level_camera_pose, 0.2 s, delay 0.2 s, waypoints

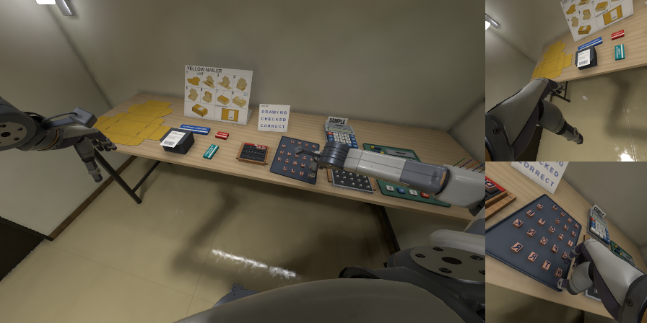R 298 534 448, 0 100 0, 36 0 93, 20, tips 15 22 124, 15 71 125, 6 43 74, -10 41 66, -21 39 60. L -374 317 303, 0 100 0, 26 0 -96, 96, tips 15 12 123, 21 -106 124, 4 -106 125, -13 -107 122, -28 -104 102. Base. Camera 574, 0 73 69, 100 0 0
R575634362500600500536500593020t500500500i500500500m500500500r500500500l500500500 L407579326500600500526500404096t500500500i500500500m500500500r500500500l500500500 B500500500

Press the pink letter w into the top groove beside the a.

R575638362500600500540500592011t500507500i500492500m500500499
